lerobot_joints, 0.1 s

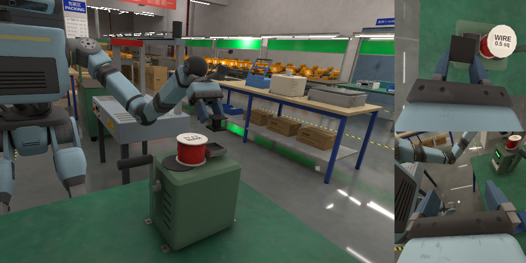R joints 40 28 -16 132 -85 75 -12, 426 -115 440, 5 96 -27, 100 -6 0, 94. L joints 48 24 0 79 27 -87 172, 787 490 293, 67 -5 -74, -7 -100 0, 43. Torso joints 312. Camera 1312 87 473, -78 53 -33, 54 84 6
{"right_j1.pos": 40.5, "right_j2.pos": 27.7, "right_j3.pos": -16.3, "right_j4.pos": 131.9, "right_j5.pos": -85.3, "right_j6.pos": 74.9, "right_j7.pos": -11.7, "right_grip.pos": 100, "left_j1.pos": 48.1, "left_j2.pos": 24.4, "left_j3.pos": 0.3, "left_j4.pos": 79.4, "left_j5.pos": 27.1, "left_j6.pos": -86.6, "left_j7.pos": 172.5, "left_grip.pos": 46, "t1.pos": 311.7}

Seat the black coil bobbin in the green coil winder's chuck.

{"right_j1.pos": 40.4, "right_j2.pos": 27.7, "right_j3.pos": -16.3, "right_j4.pos": 132.0, "right_j5.pos": -85.4, "right_j6.pos": 74.9, "right_j7.pos": -11.7, "right_grip.pos": 100, "left_j1.pos": 47.5, "left_j2.pos": 16.8, "left_j3.pos": 4.5, "left_j4.pos": 80.3, "left_j5.pos": 17.0, "left_j6.pos": -87.4, "left_j7.pos": 172.4, "left_grip.pos": 41, "t1.pos": 312.6}
